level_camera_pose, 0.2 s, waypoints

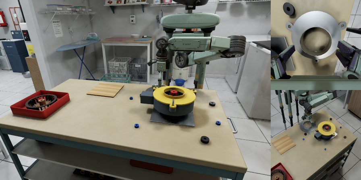R 148 392 928, 0 100 0, 26 0 97, 120. Base. Camera 456, -1 42 91, 100 3 0
R537598482500600500526500597120 B500500500

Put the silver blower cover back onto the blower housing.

R537598482500600500524500597120
